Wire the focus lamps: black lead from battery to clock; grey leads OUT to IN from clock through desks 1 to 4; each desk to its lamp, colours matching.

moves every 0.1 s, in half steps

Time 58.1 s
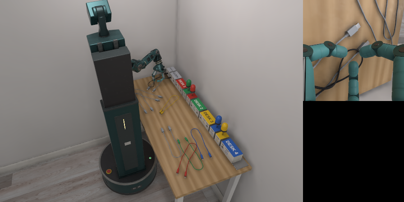C542 R496803655469582451405471511024t500479636i518510636m482510636e459745632

R496518474497500503500
R497530463493500504500
R496542461489500506500
R496546468491500505500
R498544480
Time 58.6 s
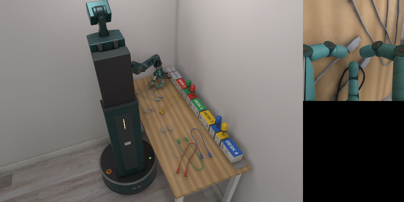C542 R495811647466577446406468513024t500479636i518510636m482510636e459748629

R498536488
R498526494
R499516498
R499514498
hold
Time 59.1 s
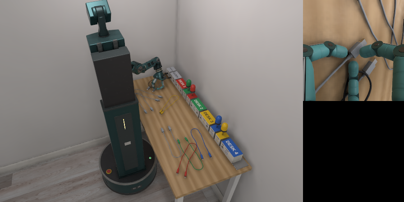C542 R495817645466578447406468513023t500480636i518510636m483510635e459748628

Rt500505500i496498500m503498501
hold
Ri496498500
Rt500504501i496497500m504498501
Ri496498500
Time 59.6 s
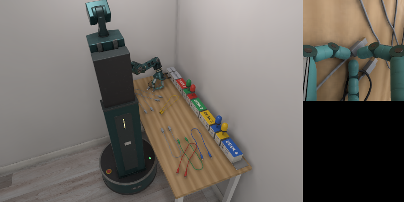C542 R495817646466578448406468512014t500486636i513507637m486508636e459748628

Rt500504500i496498500m504498500
Rt500505500i496497500m504498500
R502508493496502499500t500505500i496497500m504498500
Rt500505500i496497500m504498500
Rt500504497i495497496m505497496
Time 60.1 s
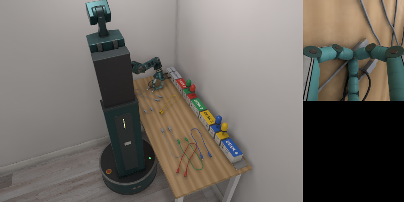C542 R495817646466578447406468513006t500491638i509505637m487507638e459748629

Rt500504497i494497496m506497496
hold
R500506494t500504497i495497497m507496496
R499500492
R501492496t500505497i495497497m508495496
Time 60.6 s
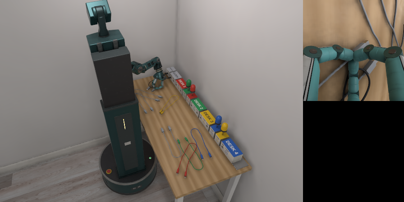C542 R495817646466578447406468513002t500492636i506504635m489506636e459748628

R501482504t500505496i494497496m507496495
R503472516t500506496m508495495
R502464525t500507495i493496495m509495494
R502462527i492495494m509495493
R504466526t500508494m510494492
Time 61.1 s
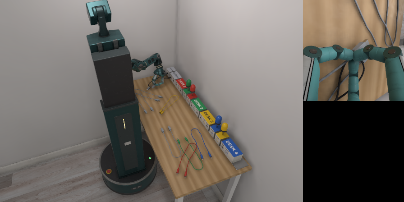C542 R496809650466577447406468514002t500491637i506503635m490506636e460744631

R504476518t500509494i491495493
R501488510t500509493i490494492m511493491
hold
Rt500510493i489494491m513493490
Rt500511492i488493490
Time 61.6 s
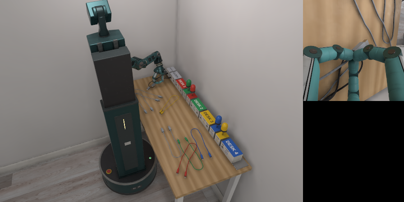C542 R496807652466577446406468514001t500491637i506503635m490506636e461741634

R502500499501504497500m514492489
R503496501504512494500t500512491i487492489m515492488
R505492503510522492500
R508490504517530488500t500513490i486492487m516491486
R512488505522540484500t500514489i485491486
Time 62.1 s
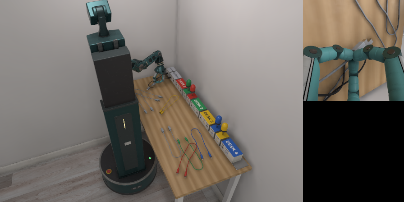C542 R497805654464584460408473527001t500491637i506503636m490506637e461744631

R514486504526548483500m517490485
R516484505530552482500i484491485m518490484
R516488505534552483500t500515488i483490484
R517490507537552484500m519489483
R517492507538552488500t500516487i482490483m519489482
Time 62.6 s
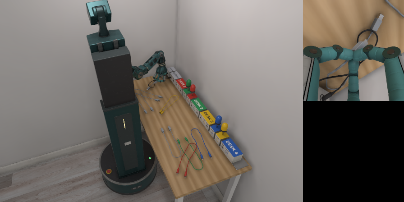C542 R502802657469595504424473560001t500491637i505503636m490506637e461754620

R517492507539552490500
R514494506537552492500t500517486i481489481m520488480
R512494505536552495500
R511492503537554497500
R509492501535554499500
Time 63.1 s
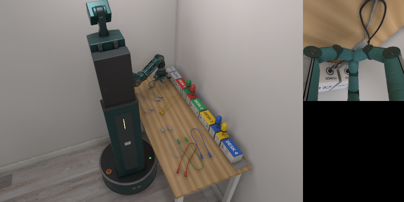C542 R506800659485589543452456576001t500491637i505503636m490506637e457762608

R507492502535554503500
R506494500532552507500
R504494501528552510500
R504496499525554513500
R504496499524554515500
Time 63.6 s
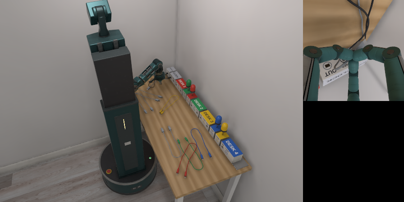C542 R508798660510572568498432573001t500491637i505503636m490506637e451768599

R503498497523552518500
R503500497521552520500
R503500497520552523500
R503500497518552524500
R503502495516552524500
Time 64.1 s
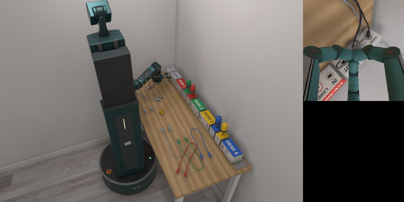C542 R509798659531564571542424550001t500491637i505503636m490506637e447771594

R503502495517552526500
R503500495517552526500
R503502495515550527500
R505506496515550527500
R508508498515552527500
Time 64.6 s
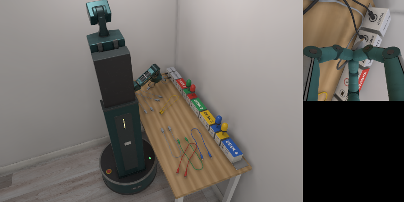C542 R511799658547564561574434512001t500491637i505503636m490506637e444772592

R508514498517554526500
R508520498516554524500
R510526499516554522500
R513530500517556520500
R515532501516554518500
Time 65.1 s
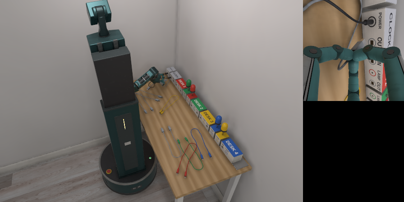C542 R514804657559566546581450469001t500491637i505503636m490506637e440773590

R515530501515550514500t500518485i480489479m522487479
R513522502512540511500m521488479
R511518501509530508500i481489480m520488480
R506510500506520504500
R502506499
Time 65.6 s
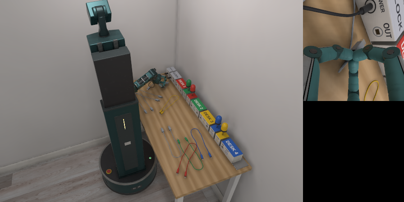C542 R517810657566569531569462438001t500491637i505503636m490506637e438774590

hold
hold
hold
R508498504505502488500
R517498507507504477500
R526500508507504475500
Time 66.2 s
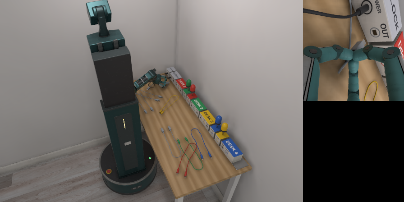C542 R519810658571563532565458436001t500491637i505503636m490506637e436774589

R533498510506504479500
R531500511505502488500
R526500510
R521500508
R516498505
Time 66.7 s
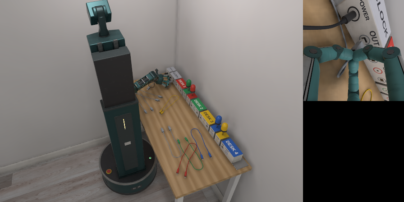C542 R526809660578554532560454434001t500491637i505503636m490506637e439774591

R514500504
R512500505
R509500503499500498500i480488479m522488479
Rt500520482i478487475m524486475
Rt500522480i476486472m526485472
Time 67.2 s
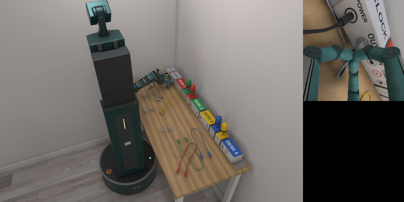C542 R528810661578554532560454434001t500491637i505503636m490506637e440773592

Rt500523479i475486470m527485470
R504498501
R509496503
R517496507
R523494507
R528492510
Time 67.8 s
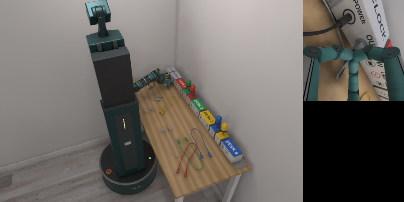C542 R529809662577555532560454435001t500491637i505503636m490506637e442772593

R531492511
R531490511
R533488512
R531490511
R524492509
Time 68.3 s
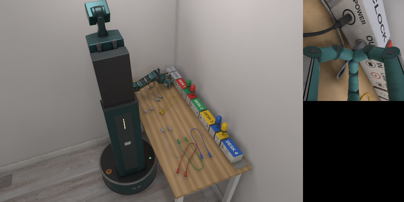C542 R530809662577556532560454435001t500491637i505503636m490506637e443772594

R517494507
R509498503
R503500501
R502500499
hold
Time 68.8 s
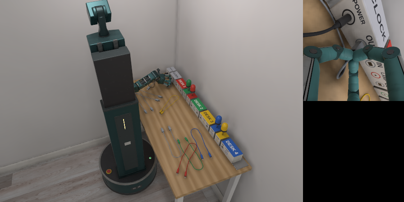C542 R530809662578554532559454434001t500491637i505503636m490506637e442772593

hold
Rt500521481i477487474m525486473
Rt500511490i488493487m515491486
Rt500499497i502501497m502499496
Rt500494499i508504500m497502499
Rt500493500i509505501m496502500
Rt500494501i506504502m495503501
Rt500498500m498501501
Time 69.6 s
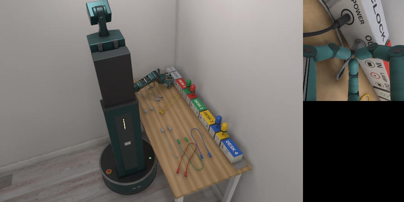C542 R530809662578554532559453434011t500485636i512507636m488507636e442772593

hold
R498498501t500496500i505503500m496502500
R498494501
R496486499
R492474496
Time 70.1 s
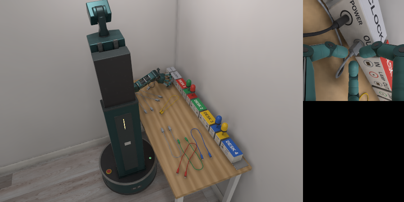C542 R529807662578554532559453434023t500480636i517510636m483510636e441773593

R489470497497494499500
R490476501493482498500
R489478506489468497500
R489474510484458495500
R487470513480450492500
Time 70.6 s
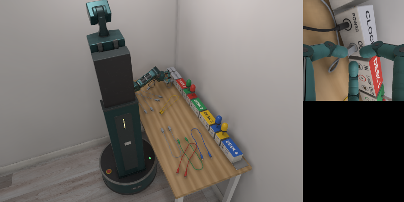C542 R526800663570555545572446456024t500480636i518510636m483510636e443772593

R484470516480444490500
R484470516480442490500
R487476517479442488500
R487482519479442486500
R488488521480444483500
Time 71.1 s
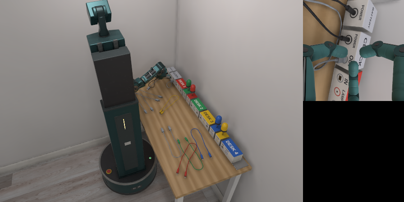C542 R521794668547559566574434507024t500480636i518510636m483510636e453768597

R488490521481444481500
R488494521481444481500
R488496523482446483500
R488498523484446482500
R488500521486446482500
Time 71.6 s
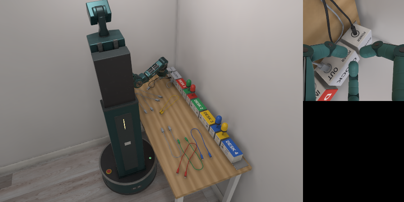C542 R518793674522564574548427549024t500480636i518510636m483510636e460762604

R487500519484444482500
R485502518484444482500
R484504516484444482500
R481506512481444485500
R480506509479444488500
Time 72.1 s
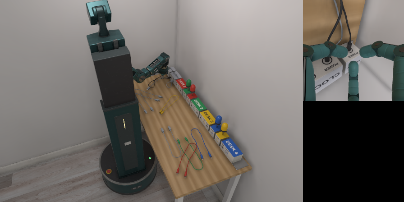C542 R513794677498573569510432572024t500480636i518510636m483510636e465756612

R475510506478444490500
R471512501475444493500
R468512498473444496500
R464512493472444499500
R458512488471444501500
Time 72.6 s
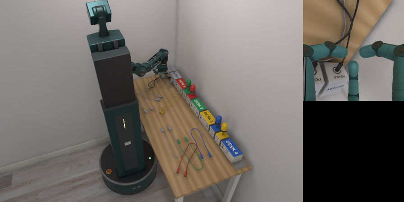C542 R504798676470587539463452579024t500480636i518510636m483510636e467748621

R455512485469444502500
R452512482468444504500
R449510479468444506500
R448510475469444508500
R452508474469444508500
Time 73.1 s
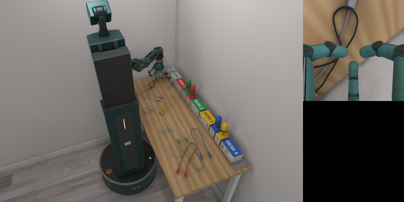C542 R491801669457590494428469562024t500480636i518510636m483510636e463743630

R456508474471446509500
R461508477476452510500
R469508481482462510500
R479508486486472509500
R489506491492482507500
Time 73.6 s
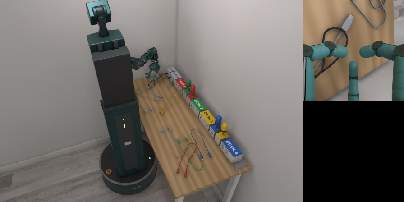C542 R482803663457582463412472538024t500480636i518510636m483510636e457742636

R497502497497492503500
R499500498
hold
hold
R495506485498498501500t500495500i504502500m496502500
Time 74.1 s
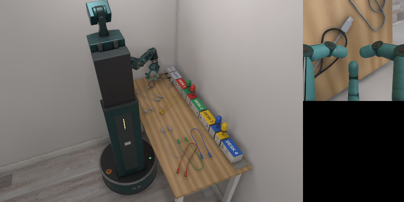C542 R482803663457582462412471537024t500480636i518510636m483510636e456742636

R491514467499496503500
R489524453496492506500
R489530447492490507500
R489538453492490507500
R490544461496494506500
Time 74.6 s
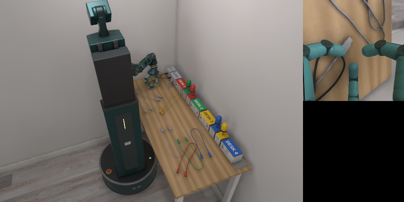C542 R480809652457578455411469532033t500475636i521512636m479512636e453752628

R495538477
R498530488
R499520496
R500512500
R506506511
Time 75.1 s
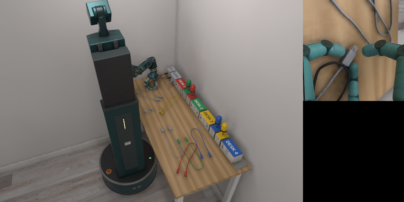C542 R479816648456577454411468532032t500476636i522512636m479512636e453754626

R513504521
R517504528
R518500530
R512486524t500499501
R504466518502498499500m499501501
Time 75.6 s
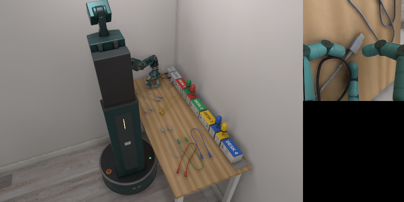C542 R483815654456577454411468532033t500475637i522512636m479512636e457744634

R501450523504500494500
R500444532508500491500t500503500i498499500m502499500
R501452535508500493500t500503499i498499499m503498498
R502464533505500496500t500509495i490494494m511494493
R502480520t500503500i497498500m502499500
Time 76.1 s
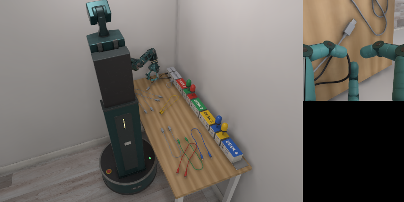C542 R483804662461582458409471530025t500479635i519511635m482510635e455744635

Rt500505498i493496497m507496497
R500500500t500498503i502501504m497502504
Rt500499500i499499500m502499500
Rt500503499i496498499m504497499
hold
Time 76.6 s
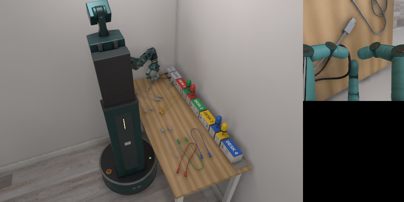C542 R483803663461582458409471530015t500483635i513508634m487507634e456743636

Rt500498501i503502502m496502502
Rt500496502
R499500496500498500500
R494506483500494500500t500496501i505503501m495503501
R491514467498488501500
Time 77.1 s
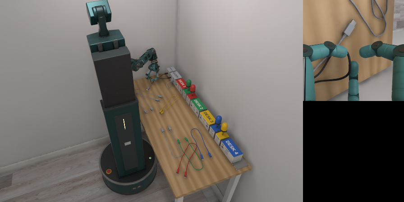C542 R483804660462582457408471527025t500479636i518510636m482510637e455745635

R487524454496474501500t500497500
R485530446497462503500
R484540451497464503500
R486544458498476501500
R491540473498488501500
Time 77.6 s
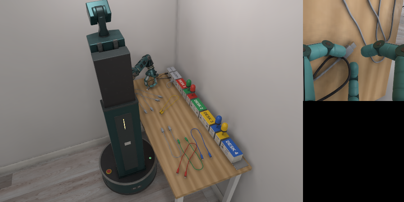C542 R480812649472580447405470505029t500477636i520511636m480511637e446759623

R497534484
R501524496
R499516498t500504500i498499500m503499500
Rt500509500i493496500m507496500
Rt500504498i495497497m504497497
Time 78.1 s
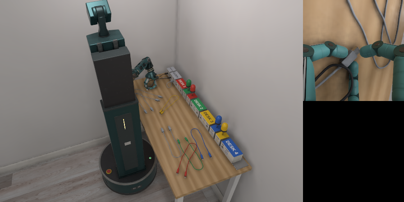C542 R479817647473580447405470503024t500480636i518510637m482510636e445760622

R499506498t500511493i484491489m515491489
Rt500518486i477487478m523487478
Rt500520485i478487479m525485476
R499502498t500521485i487492490m526485476
R498492494t500522484i497498504
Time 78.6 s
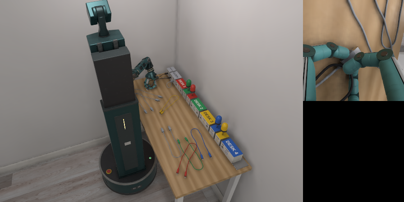C542 R479817647473580447405470503012t500483636i492496616m484509636e445760621

R498482488t500521484i503502510
R497480478t500518485i505503508m524486478
R495488470t500519487i502501504m525486481
R495506472t500515491i503502504m521488486
R498518482t500513492i504503504m518489488
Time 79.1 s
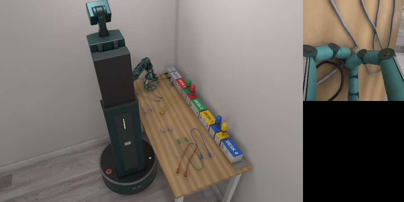C542 R478815641473580446405470503008t500485638i497498627m484509639e443764616

R500518494t500508494i509505506m514492490
Rt500499497i516509508m504498495
Rt500492499i520511507m497502497
Rt500491500i516509505m495503498
Rt500492501
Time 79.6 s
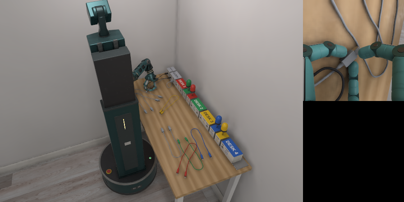C542 R478817641473580446405470504026t500477637i517510636m482510636e443764616

Rt500497500m496503501
hold
R500498500m498501500
R499488504m498501500
R501474510t500501499m499500500
R505462523502500499500t500501499m501499500
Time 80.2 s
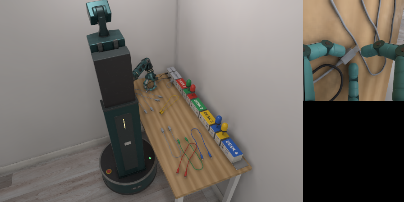C542 R478814642473580446405470503031t500476637i520511636m478513636e443764617

R508456537504500499500t500501500
R509458548504500499500
R510464551504500499500t500502500i498499500m502499500
R511472547i498499499m502499499
R509478539t500506497i491495495m508495495
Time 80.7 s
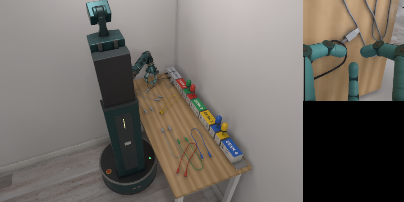C542 R481805653474582449404471503027t500478636i519511636m481511636e447757626

R505486522t500500499i499499500m501499500
R502494508t500505498i494496497m507496497
R500500500t500499502i503502503m498501503
Rt500502500i498499499m503499499
R499502496t500495502i506504503m494503503
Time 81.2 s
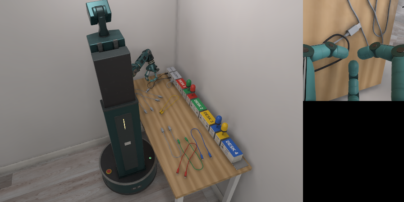C542 R482803656474582449404471503019t500481635i515509635m485509635e448754628

R497506484t500494501i507504502m494504502
R494514468496502501500
R494524456492508502500
R492532450489510506500
R493538454491508505500
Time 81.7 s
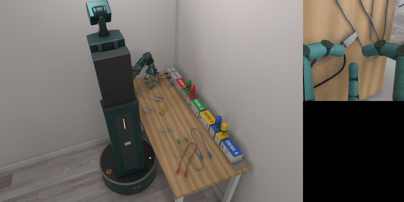C542 R480807648470579447405469508032t500475636i521512637m479512637e447758623

R495540464495506504500
R496536480
R497528490
R499518496
R502512499
